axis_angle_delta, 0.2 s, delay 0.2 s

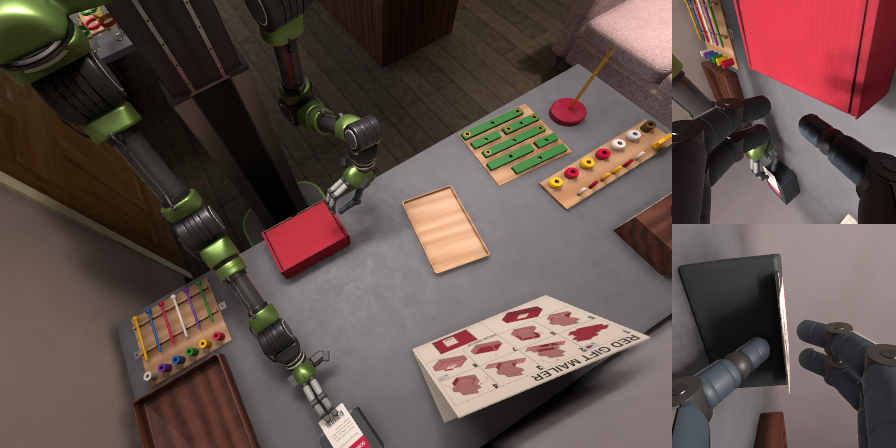R 825 -156 854, 99 12 0, 0 0 100, 20, tips 0 -19 146, 12 18 146, -12 18 146. L 387 137 958, 15 -77 -62, 21 64 -74, 20, tips 0 19 145, 12 -18 147, -12 -18 146. Base. Camera 811 -3 1813, -41 12 -91, 50 86 -11

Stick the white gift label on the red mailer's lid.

right position: 0.6 0.0 0.0; rotation: -0.11 0.99 -0.04 0.2; gripper: 1.3; thumb: 0.0 0.4 0.0; index: 0.0 -0.3 0.0; middle: 0.0 -0.4 0.0
left position: -0.1 0.0 0.0; gripper: 2.0; thumb: 0.0 0.0 0.0; index: 0.0 0.0 0.0; middle: 0.0 0.0 0.0
base: 0.0 0.0 0.0
